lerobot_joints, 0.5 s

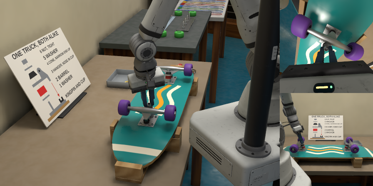R joints -58 19 134 -29 32 -87, 300 276 958, 20 -16 -97, 17 98 -13, 13. Torso joints 553. Base. Camera -651 718 1489, 83 -36 -43, -41 -91 -3
{"j1.pos": -57.9, "j2.pos": 19.5, "j3.pos": 134.0, "j4.pos": -29.2, "j5.pos": 31.6, "j6.pos": -87.5, "grip.pos": 12, "t1.pos": 553.2, "forward.pos": 0.0, "left.pos": 0.0, "turn_left.pos": 0.0}

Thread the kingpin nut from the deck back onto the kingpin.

{"j1.pos": -57.7, "j2.pos": 19.3, "j3.pos": 134.5, "j4.pos": -29.0, "j5.pos": 31.3, "j6.pos": -21.5, "grip.pos": 7, "t1.pos": 553.0, "forward.pos": -0.1, "left.pos": 0.1, "turn_left.pos": 0.0}
